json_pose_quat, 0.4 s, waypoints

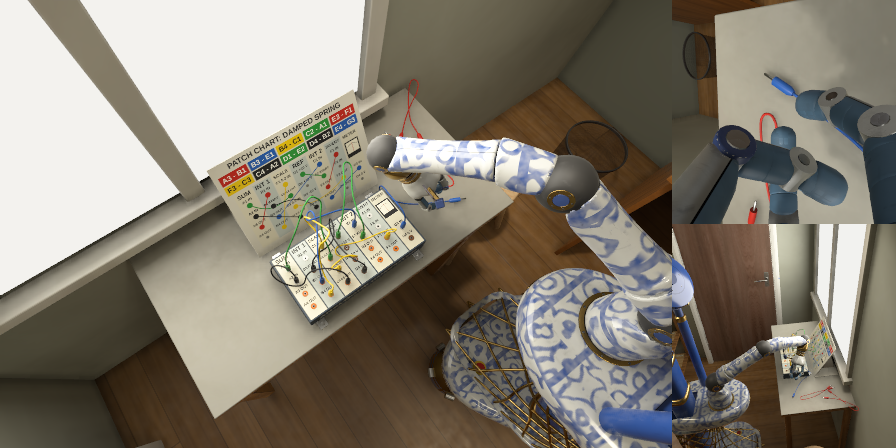R 526 109 104, -37 -54 -76, 43 62 -65, 26, tips 0 28 102, 15 9 147, -15 8 146. Base. Camera 324 579 995, 30 -22 -93, -58 -82 1
{"arm": {"position": [0.526, 0.109, 0.104], "rotation": [0.103, -0.281, -0.894, 0.333], "gripper": 0.026, "thumb": [0.000, 0.028, 0.102], "index": [0.015, 0.009, 0.147], "middle": [-0.015, 0.008, 0.146]}, "base": [0.000, 0.000, 0.000]}

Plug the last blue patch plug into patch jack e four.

{"arm": {"position": [0.524, 0.060, 0.039], "rotation": [0.081, -0.198, -0.907, 0.362], "index": [0.015, 0.009, 0.146], "middle": [-0.015, 0.009, 0.146]}}
